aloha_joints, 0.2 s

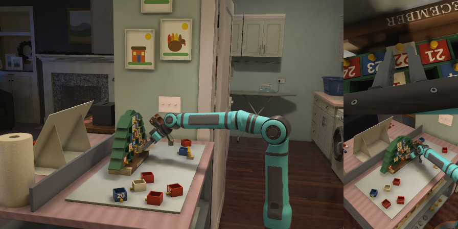R joints 11 -2 99 19 41 -28, 788 -91 97, 70 8 -71, -12 99 0, 21. Base. Camera 71 1576 638, 31 -93 -19, -95 -32 2
[0.190, -0.027, 1.725, 0.335, 0.711, -0.483, 0.19, 0.000, 0.000, 0.000]

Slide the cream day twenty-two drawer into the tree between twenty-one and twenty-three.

[0.182, -0.003, 1.701, 0.328, 0.711, -0.472, 0.19, 0.000, 0.000, 0.000]
